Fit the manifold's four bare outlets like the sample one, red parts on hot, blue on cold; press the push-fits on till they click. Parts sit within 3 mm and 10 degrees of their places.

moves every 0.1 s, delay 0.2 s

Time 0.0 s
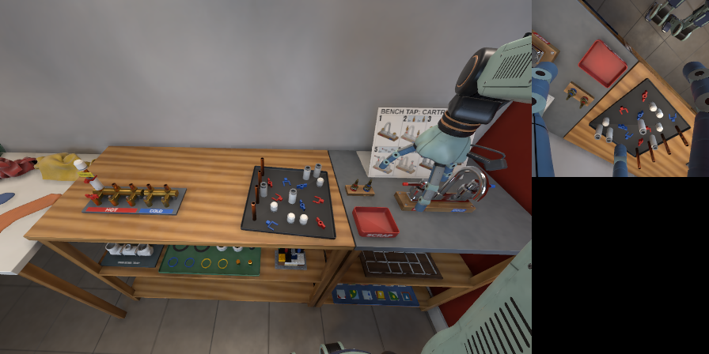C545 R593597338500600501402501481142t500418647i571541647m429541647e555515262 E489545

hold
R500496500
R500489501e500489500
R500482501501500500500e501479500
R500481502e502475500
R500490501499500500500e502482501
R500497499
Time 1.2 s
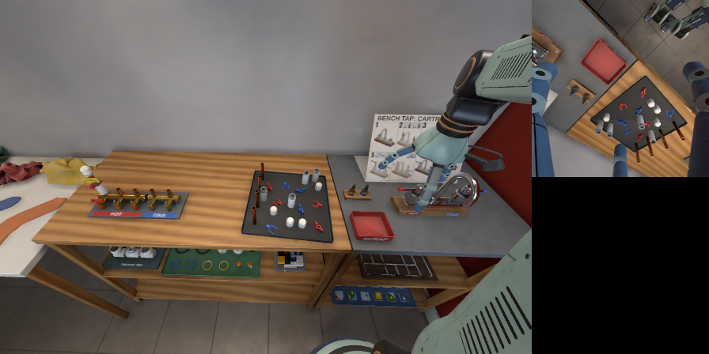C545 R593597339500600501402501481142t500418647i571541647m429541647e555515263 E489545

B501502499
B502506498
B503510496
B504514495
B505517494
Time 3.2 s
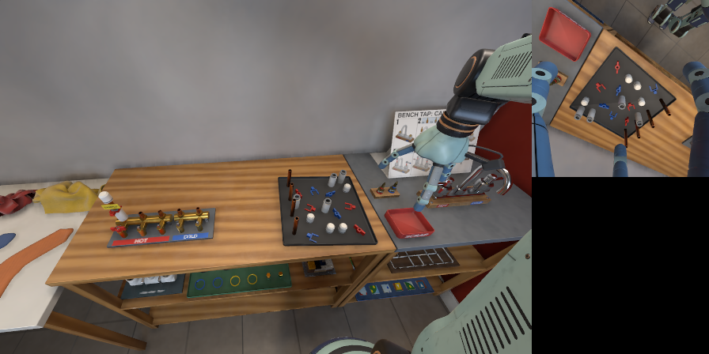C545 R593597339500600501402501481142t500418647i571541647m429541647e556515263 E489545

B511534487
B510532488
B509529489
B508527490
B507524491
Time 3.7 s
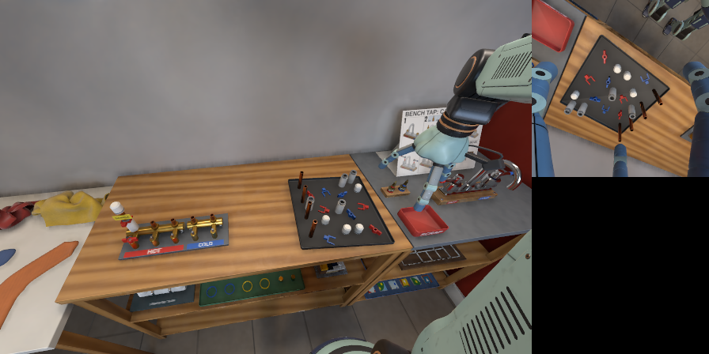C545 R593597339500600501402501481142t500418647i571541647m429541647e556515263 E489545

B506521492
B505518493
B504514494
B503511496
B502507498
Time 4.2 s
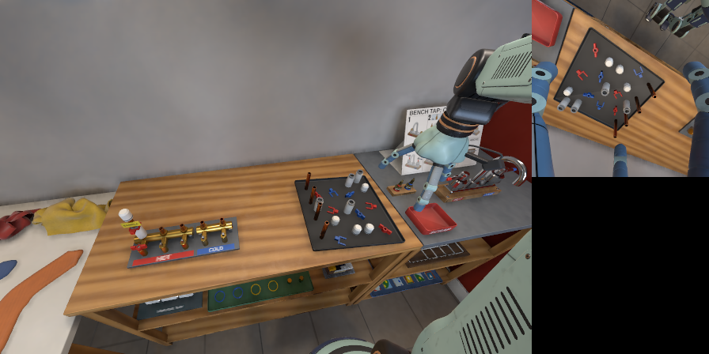C545 R593597339500600501402501481142t500418647i571541647m429541647e556515263 E489545

hold
hold
hold
hold
hold
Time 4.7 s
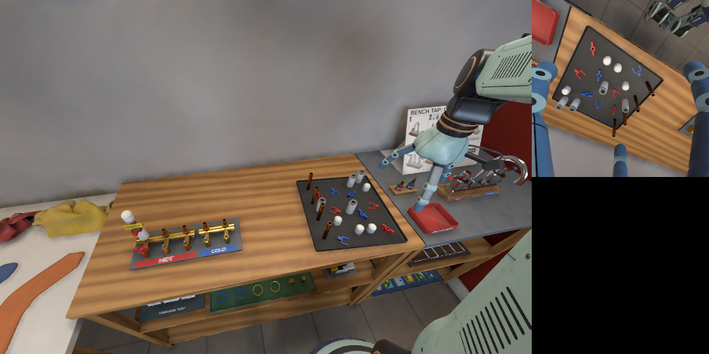C545 R593598339500600501402500481142t500418647i571541647m429541647e555515263 E489545

hold
hold
R497503503500501500500t500503500i497498500m503498500
R493508507500503500500t500512500i490494500m510494500
R486515513500507500500i490494500m510494500
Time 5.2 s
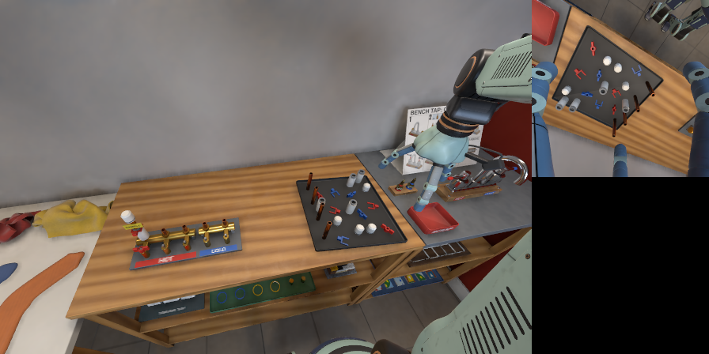C545 R593598339500600501402501482142t500419647i570540647m430540647e555515263 E489545

R481521519500509500500t500510499i491495499m509495499
R478526522500511500500t500507499i491495499m509495499
R476528524500512500500t500506500i490495500m510495500
R475529525500512500500t500506500i489494500m511494500
R475530524501512500500t500506500i489494500m511494500
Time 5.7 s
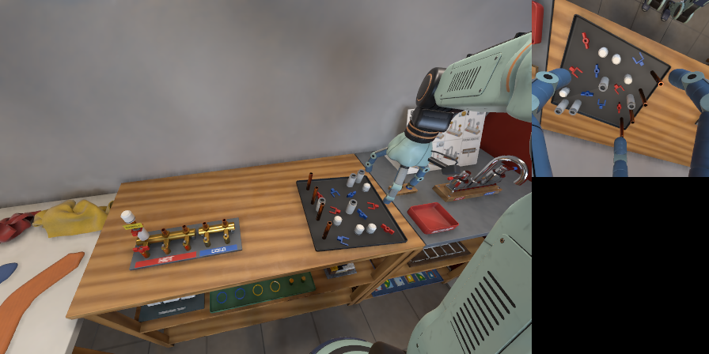C545 R582610349501600500400501500111t500435646i554531646m446531646e556517272 E489545

R476531523501512500500t500507500i490494500m510494500
R477531522500512501500t500508500i490494500m510494500
R477532523500512501500t500508500i490494500m510494500
R477533523501513500500t500509500i490494500m510494500
R477533522501513500500t500509500i496497500m504497500
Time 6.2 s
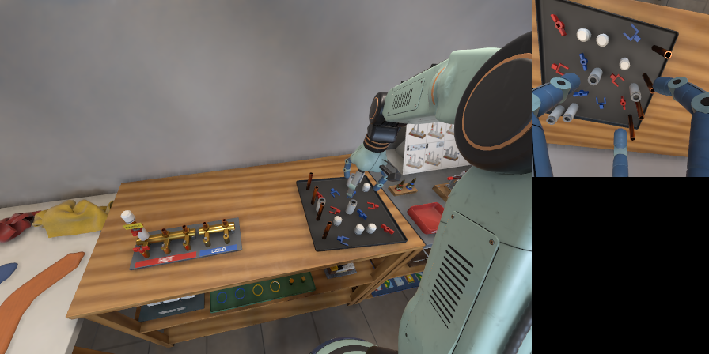C545 R569627362500600499403500522081t500445646i539523647m461523647e556524287 E489545

R478534520501512500500t500511500i496497500m504497500
R481535518501511500500t500512500i497498500m503498500
R483535517501511501500t500503500i495497499m505497499
R488531513501510501500t500514497i479488493m521488493
R492526508500508500500t500504499i495497499m505497499
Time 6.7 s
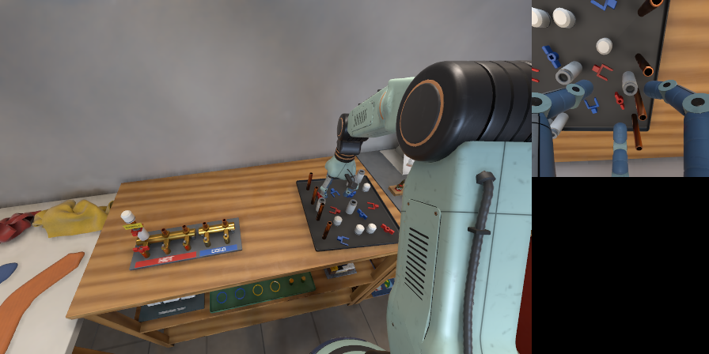C545 R558646373500600500410500544060t500460646i532518646m468518646e553534302 E489545

R496519504500505500500t500518496i483490494m517490494
R498512501501503500500t500498501i510506503m490506503
Rt500496502
R500501500
hold
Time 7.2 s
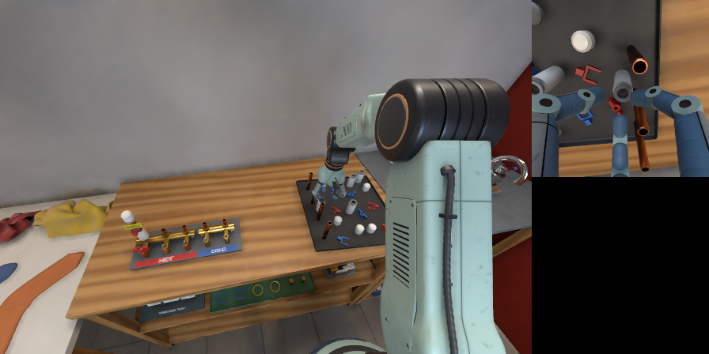C545 R555655375500600500415500552044t500468645i525514645m475514645e552539307 E489545

hold
R499506500t500505500i496498501m504498501
R498513500i496498501m504498501
R498519500499501500500t500505500i496498500m504498500
R499521500t500505500i495497500m505497500
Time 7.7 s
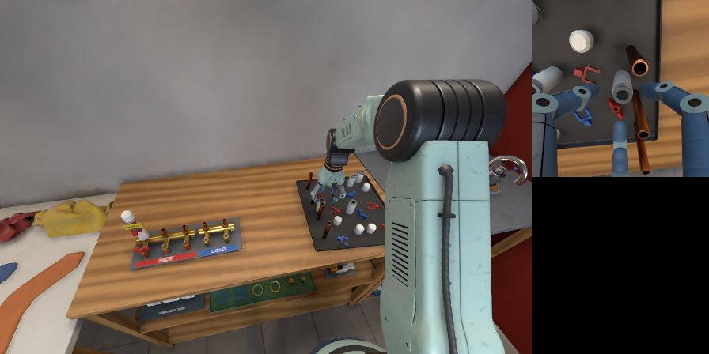C545 R555658376500600500414500552049t500468647i528516647m472516647e552540308 E489545

R499517500t500505500i495497500m505497500
R500511500t500505500
R500505500t500505500i495497500m505497500
R500502500t500505500i495497500m505497500
Rt500505500i495497500m505497500
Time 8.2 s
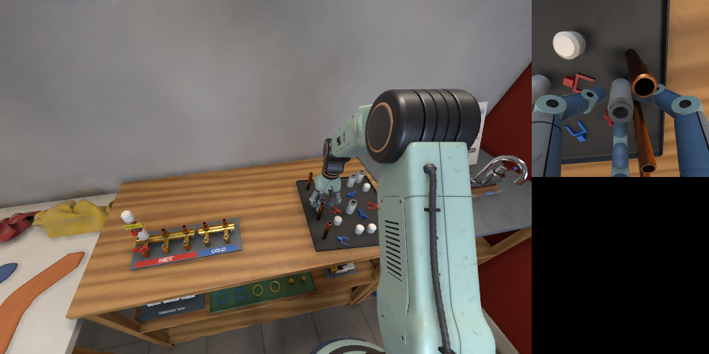C545 R555665376500600499415500553036t500474647i523513647m477513647e552544312 E489545

Rt500505500i495497500m505497500
Rt500505500i495497500m505497500
Rt500501499i498499499m502499499
Rt500514493i482490489m518490489
Rt500527484i467481474m533481474
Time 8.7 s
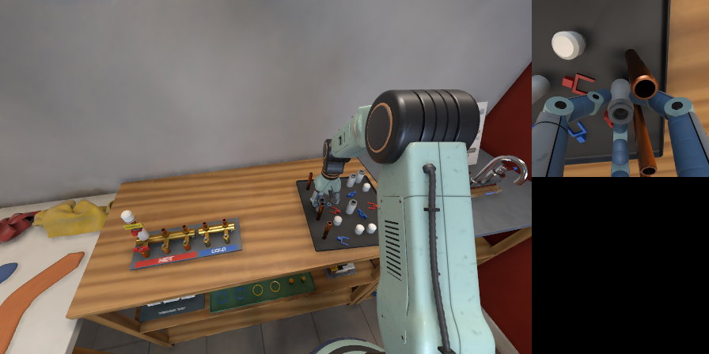C545 R555665376500600500415500553025t500480647i518510648m482510648e552544312 E489545

Rt500535476i459477461m541476461
Ri460478463
R500498500i460479464
R500492500t500532478
R500483500
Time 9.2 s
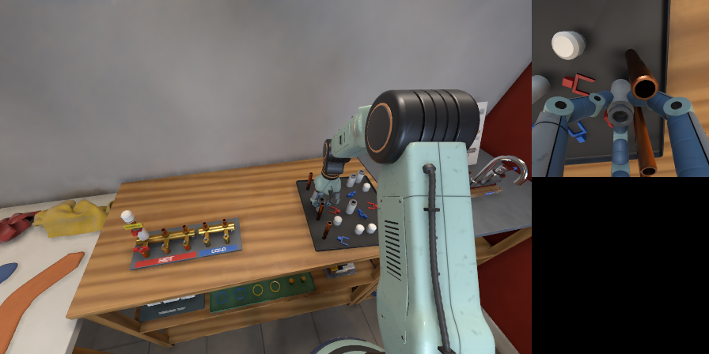C545 R555665375500600500415500553020t500483645i516508645m484510646e552544312 E489545

R500472500
R499463500
R490464498500498501500
R479472495500497501500
R466479492500497500500
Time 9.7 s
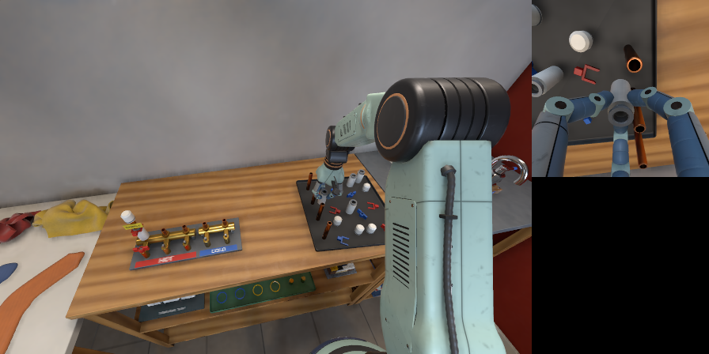C545 R553650375500600500414500552020t500483645i516508645m484510646e551536305 E489545

R454482489499496500500
R449486487499496500500
R448490487500496500500
R447492487500496500500
R447493488500496500500i460480465
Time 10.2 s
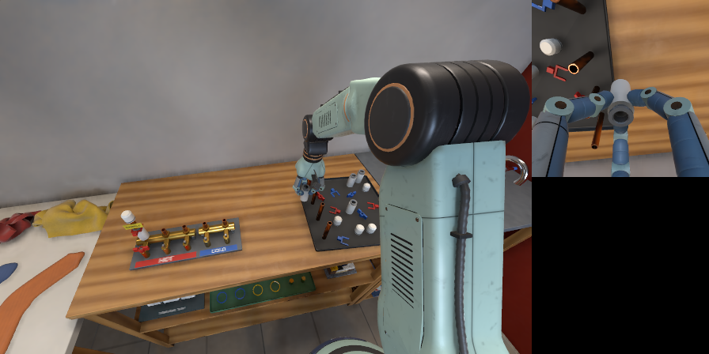C545 R529641369500600500411500546020t500483645i516508645m484510646e542531297 E489545

R448494488500496501500
R449495488500496501500
R448496487499496501500
R447497487499496501500
R447498488500496500500
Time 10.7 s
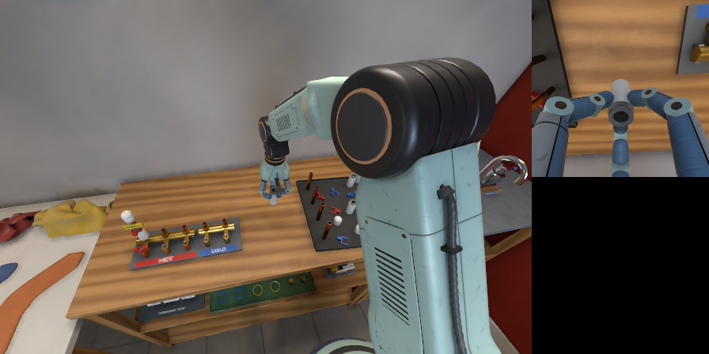C545 R500638362500600500408500539020t500483645i515509645m484510646e530531294 E489545

R447498487500496500500t500531479m540475461
R447498487500496501500
R447499487500496501500
R447500488500496501500
R448500488500495501500
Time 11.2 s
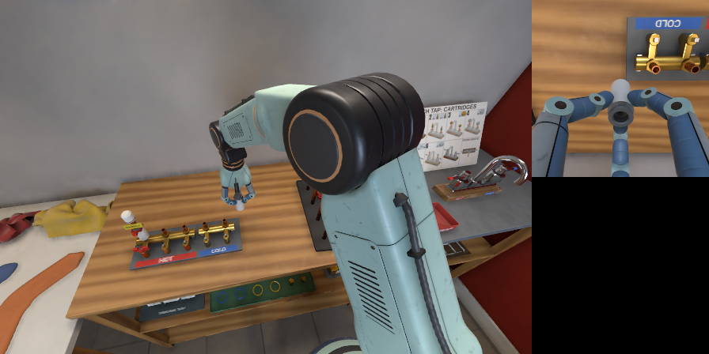C545 R471637355500600500405500532020t500483645i515509645m483510646e518535293 E489545

R447501487500495501500
R447502487500496500500
R447502487500496501500
R447503487500496501500i460481465
R447504488500496501500
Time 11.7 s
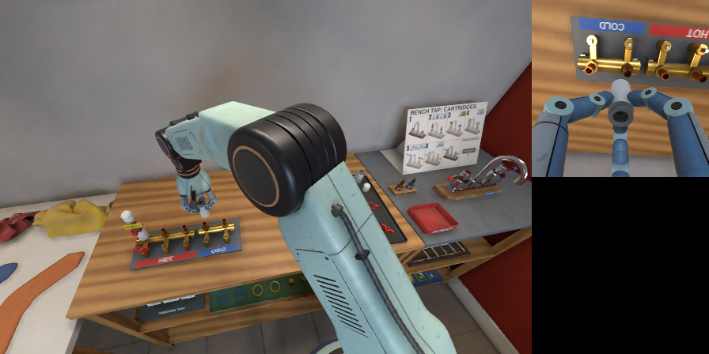C545 R442637348500600500403500524020t500483645i515509645m483510646e503544293 E489545

R449505488500496501500
R455507489500497501500
R462508491500497501500
R475508494
R486508497
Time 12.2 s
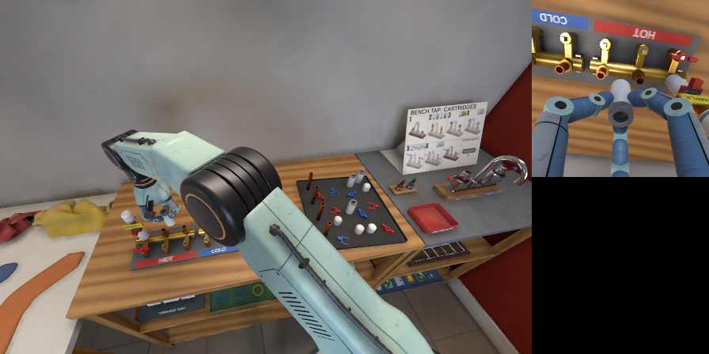C545 R417640341500600500402500517020t500483645i515509645m483509646e487560293 E489545

R495505499501499500500
hold
R500499500
hold
R500500500
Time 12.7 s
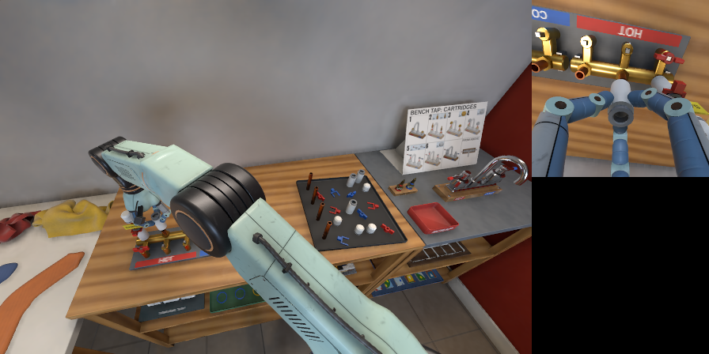C545 R413642340500600500401500516020t500483645i515509645m483509646e484564293 E489545

R500502499500500501500
R500504498501500501500
R499505497502500501500
R499505497502500501500
R500505498
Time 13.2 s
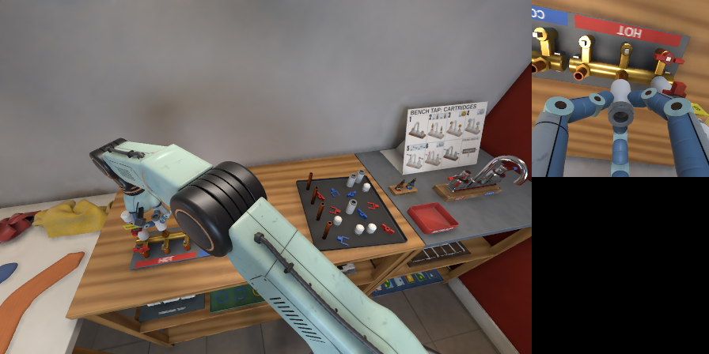C545 R413644340499600502401498516020t500483645i515509645m483509646e484563292 E489545

R500505500
R500506500
R500506500
R500506500
R500505500t499531480i460481466m541476460
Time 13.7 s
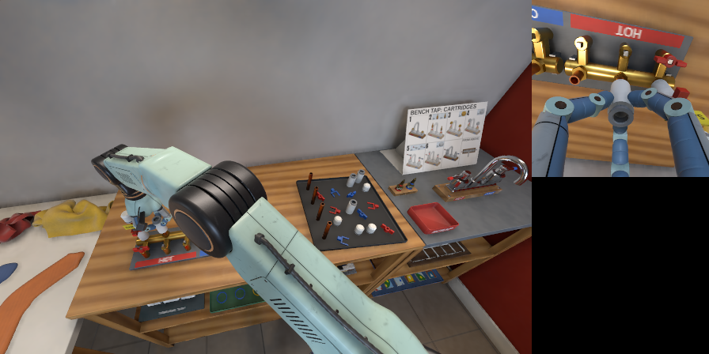C545 R413647339498600503401498516020t500483645i515509645m483509646e484562292 E489545

R500505500
R500506500
R500506500
R500506500
R500506500
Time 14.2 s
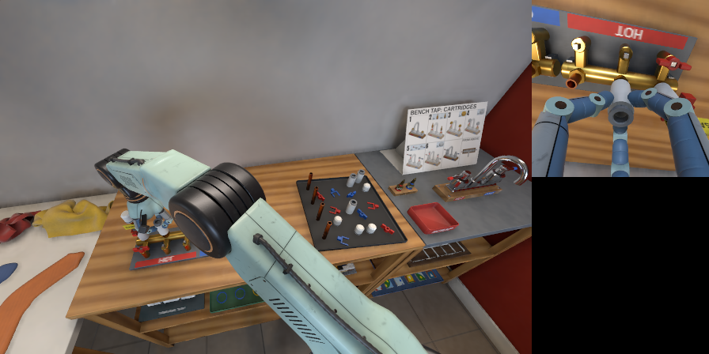C545 R413650339498600503401498516020t500483645i515509645m483509646e484564292 E489545

R500506500
R500505500
R500505500
R500508500
R500510500
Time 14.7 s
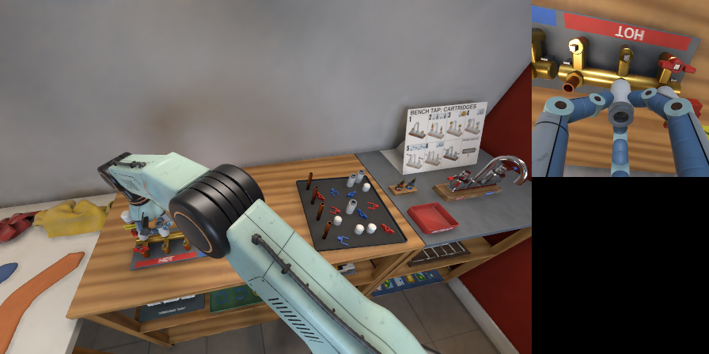C545 R412652340498600503401497516020t500483645i515509645m483509646e483564293 E489545

R500512500
R500514500t500532478i461477464m541477462
R500516500
R500518501
R498501501500500500500
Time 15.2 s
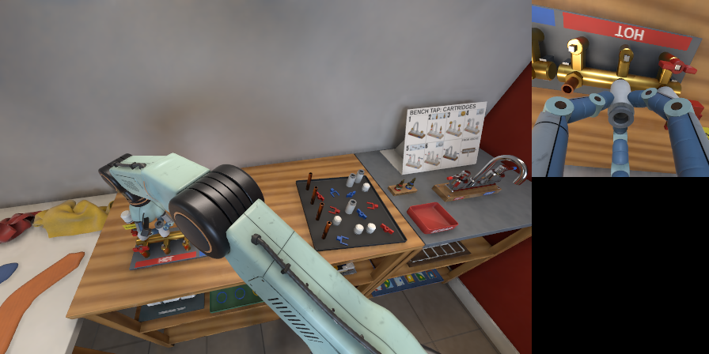C545 R412653340497600503401497516019t500483644i515509645m483510646e483565293 E489545

R499501501
hold
hold
hold
hold
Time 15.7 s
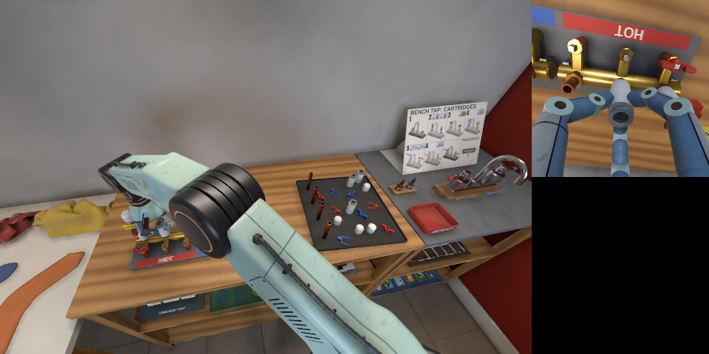C545 R412652339497600503401497516020t500483644i515509645m483510646e484564292 E489545

R500499501499500499500
R500496501
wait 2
Rt500525485i468482476m533481475
Rt500509496i488493494m513493494
R500498500t500499500i501500500m499500500
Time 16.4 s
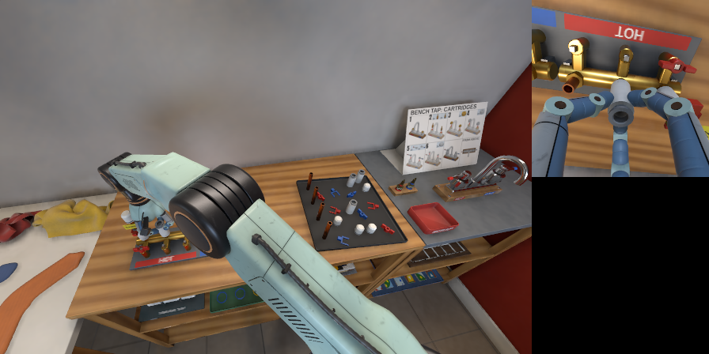C545 R413652339498600502401498517020t500483645i515509645m483510646e484564292 E489545

R500497500t500497500i502501500m498501500
R500491500t500496499i504502499m496502499
R501484500t500484500i514508499m487508499
R504480500t500481501i516510500m487508500
R510478502t500488502i511507501m490506501
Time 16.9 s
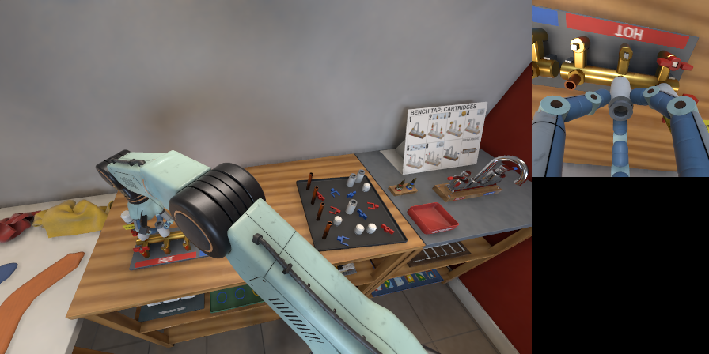C545 R413648339498600503401498516033t500476645i521512645m478512646e484563292 E489545

R525483505i504503501
R541489508500501500500
R550493510500502500500
R553494510
R553496509499501499500
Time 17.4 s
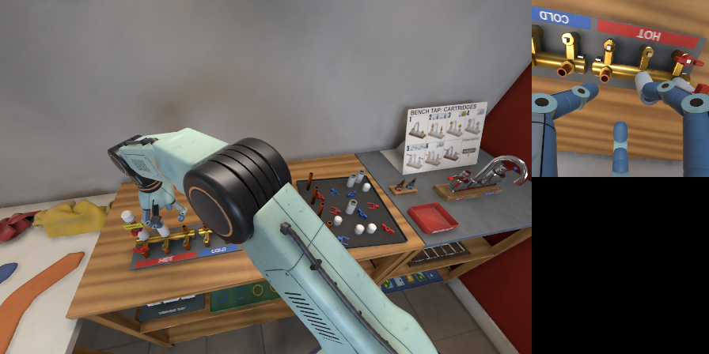C545 R429640343497600503402497518057t500464647i531518646m469518647e495549291 E489545

R553498510499502499500
R554498511
R554498510500501499500
R554499510500502499500
R552500510
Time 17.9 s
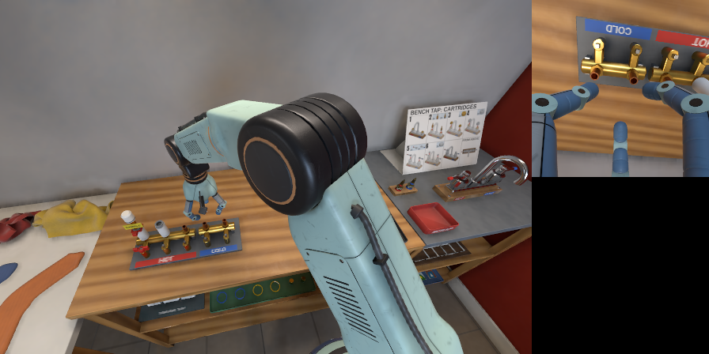C545 R458639348498600503402497520056t500464647i531518646m469518647e512536291 E489545

R553500510499501499500
R553500510499502499500
R553501511
R553502510500501499500
R553502510500502499500
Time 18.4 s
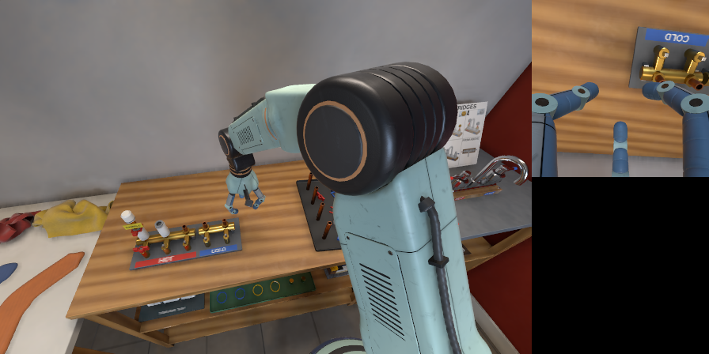C545 R484639354498600502403498523056t500464647i531518646m469518647e524530290 E489545

R553502510
R552502510500501499500
R553503511500501499500
R552503511500502500500
R552504510
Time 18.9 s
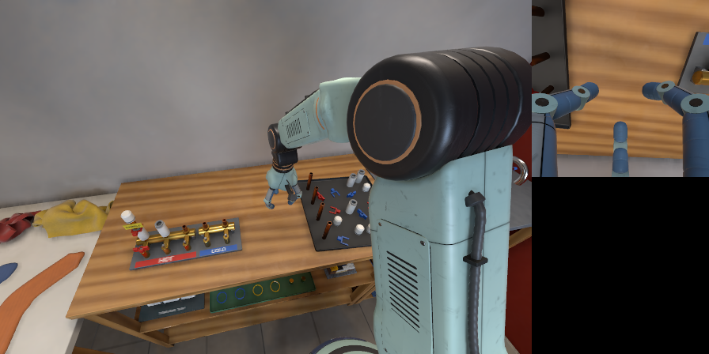C545 R517640360499600502403498525056t500464647i531518646m469518647e538527291 E489545

R553504510500502499500
R553505510
R552505510499501499500
R553507510499501499500
R553508511500502499500
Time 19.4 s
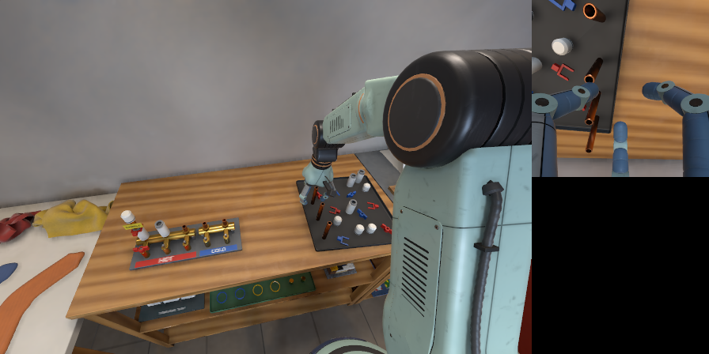C545 R546643366498600501404498528056t500464647i531518646m469518647e548529295 E489545

R553509511
R552510510500502499500
R550512510
R544515509
R534516507501501499500
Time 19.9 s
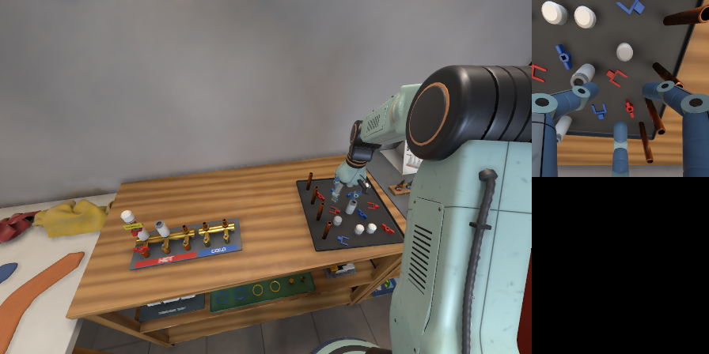C545 R574648371499600500405499531056t500464647i531518646m469518647e560535302 E489545

R521515504
R510512502500501499500
R503506501
hold
hold
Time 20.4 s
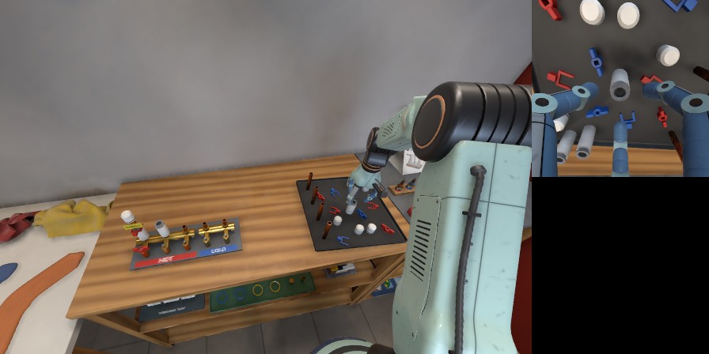C545 R585655373500600500405500532056t500464647i531518646m469518647e565540307 E489545

hold
R500506499t500506500i496498500m505497500
R500513499
R500519499t500506500i496498500
R500522500t500506500i496497500m505497500
R500518500t500506500i496497500m505497500
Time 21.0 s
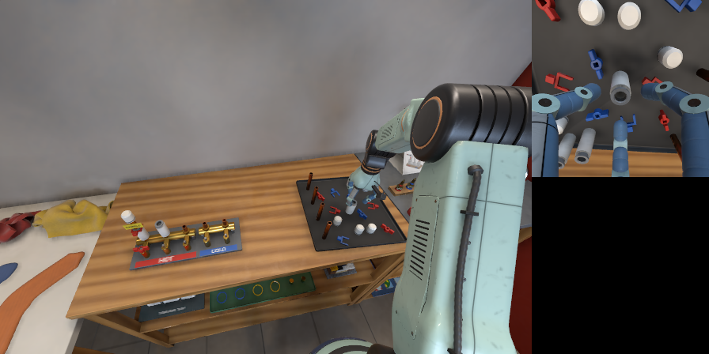C545 R585658373500600500405500532048t500469647i528517646m472516647e566542309 E489545

R500512500t500506500i496497500
R500505499t500506500i496498500m505497500
Rt500506500i496498500m505497500
R500500500t500506500i496498500m505497500
Rt500506500i496498500m505497500
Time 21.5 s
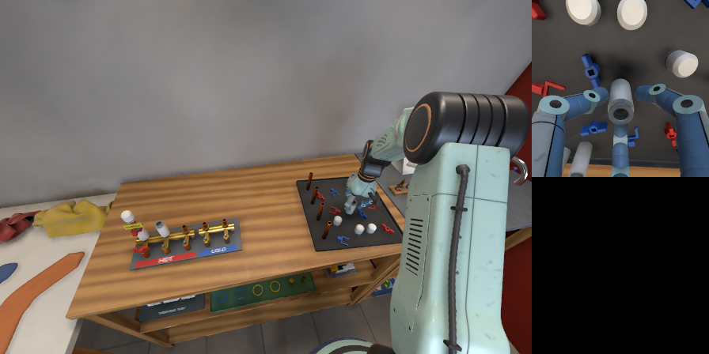C545 R585665373500600500405500532033t500478647i523513646m478513647e567544311 E489545

Rt500503500i496498500m505497500
Rt500500499i496498500m500499499
Ri496498500
Rt500510496i491495496m511493494
Rt500524489i477486485m528484483
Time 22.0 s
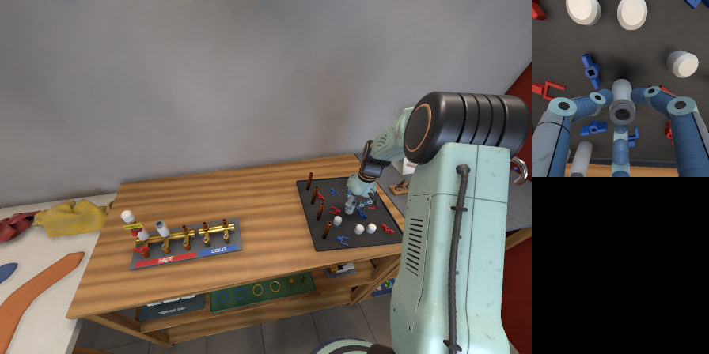C545 R585665373500600500405500532025t500481647i519511647m482511647e567545311 E489545

Rt500529483i470483477m535481475
R500499500t500527484m534480476
R499493500
R498484500t500525485
R493470499m533478475
